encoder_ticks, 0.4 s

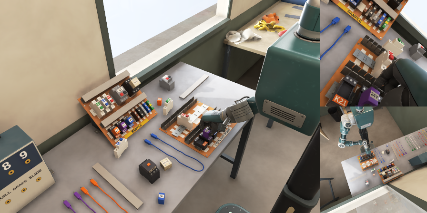R joints 5 38 -69 125 -24 -79 77, 315 -45 63, 10 0 -100, 100 0 10, 11, tips 15 29 124, 15 66 126, 6 45 63, -10 43 56, -22 42 51. Torso joints 844. Base. Camera -51 660 883, 51 -56 -65, -75 -66 -3
2104,2486,1263,3472,1776,1153,2926,11,15,29,124,15,66,126,6,45,63,-10,43,56,-22,42,51,844,0,0,2048

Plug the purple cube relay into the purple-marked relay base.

2096,2490,1257,3471,1741,1168,2938,0,16,53,115,18,44,119,6,45,63,-10,43,56,-21,41,51,844,0,0,2048
